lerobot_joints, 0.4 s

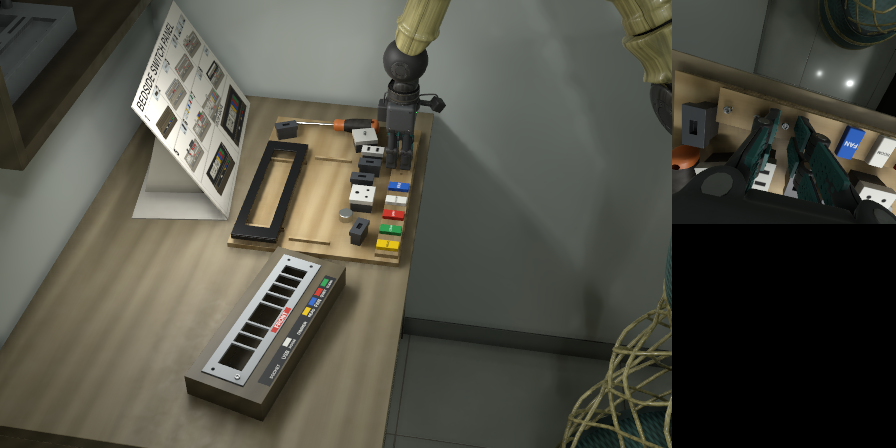R joints 154 32 -42 124 -14 -16 -7, 404 -631 820, 0 0 -100, 52 85 0, 22. Torso joints 584. Base. Camera 1052 649 1868, -28 -70 -65, -93 36 0
{"j1.pos": 154.0, "j2.pos": 32.2, "j3.pos": -42.3, "j4.pos": 124.2, "j5.pos": -13.6, "j6.pos": -15.8, "j7.pos": -6.5, "grip.pos": 19, "t1.pos": 583.7, "forward.pos": 0.0, "left.pos": 0.0, "turn_left.pos": 0.0}

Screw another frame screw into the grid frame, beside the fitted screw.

{"j1.pos": 154.1, "j2.pos": 32.1, "j3.pos": -42.3, "j4.pos": 124.2, "j5.pos": -13.6, "j6.pos": -15.9, "j7.pos": -6.5, "grip.pos": 0, "t1.pos": 583.7, "forward.pos": 0.0, "left.pos": 0.0, "turn_left.pos": 0.0}
